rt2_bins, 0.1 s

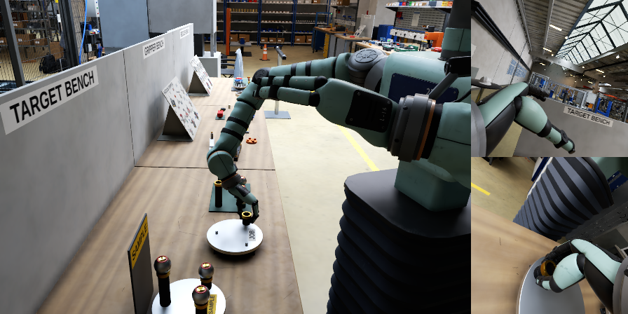R 346 -297 55, 0 -1 -100, -63 77 -1, 18, tips 12 21 104, 20 52 105, 5 52 105. L 482 239 569, 19 -95 -23, -92 -10 -38, 81, tips 13 10 103, 18 -89 104, 3 -89 105. Base. Camera 678 619 672, -28 -88 -39, -96 29 2

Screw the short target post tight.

0 129 128 128 128 128 82 245 128 128 128 128 128 128 128 128 128 128 128 128 128 128 128 0 128 128 128 128 128 128 128 128 128 128 128 128
